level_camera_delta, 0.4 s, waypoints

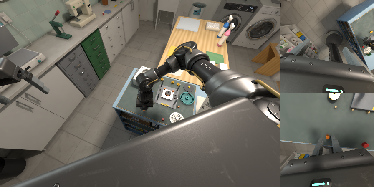R 29 695 301, 0 100 0, 100 0 0, 28. L -386 289 175, 0 100 0, 94 0 34, 110. Base. Head -20 58. Camera 741, 0 85 53, 100 0 0

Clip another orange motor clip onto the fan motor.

R500518500 L500500500 B500500500 E501500
